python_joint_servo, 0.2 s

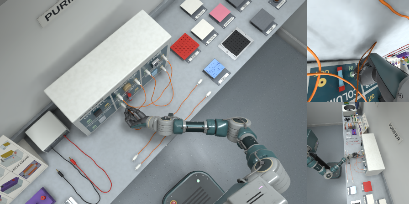R joints 30 24 -54 90 5 -34 -97, 646 0 71, 100 5 0, -3 63 -77, 0, tips 11 38 124, 20 54 125, 4 49 119, -10 40 66, -22 39 59. Torso joints 795. Base. Camera 292 161 1483, 20 -19 -96, -66 -76 1
arm.servo_j([0.522, 0.426, -0.950, 1.576, 0.086, -0.589, -1.687])
arm.gripper.move(0.000)
arm.move_thumb(0.011, 0.038, 0.124)
arm.move_index(0.020, 0.054, 0.125)
arm.move_middle(0.004, 0.049, 0.119)
arm.move_ring(-0.010, 0.040, 0.066)
arm.move_little(-0.022, 0.039, 0.059)
torso.move(0.795)
base.move(0.000, 0.000, 0.000)

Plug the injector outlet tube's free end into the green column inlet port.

arm.gripper.move(0.001)
arm.move_thumb(0.011, 0.039, 0.124)
arm.move_middle(0.004, 0.052, 0.123)
arm.move_little(-0.021, 0.039, 0.059)
